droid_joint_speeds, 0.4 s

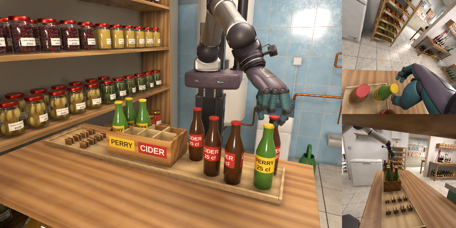R joints -18 57 2 55 25 38 -45, 713 297 214, 0 0 -100, 68 74 0, 40, tips 15 19 124, 23 74 125, 6 74 125, -10 41 66, -21 39 60. Torso joints 765. Camera 1387 251 410, -91 -31 -28, -32 95 0

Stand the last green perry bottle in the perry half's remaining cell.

[0.01, 0.04, 0.02, 0.02, 0.01, -0.06, -0.04, 0.67, 0.000, 0.012, 0.000, 0.001, -0.010, 0.000, 0.000, -0.010, 0.000, 0.000, 0.000, 0.000, 0.000, 0.000, 0.000, 0.000]
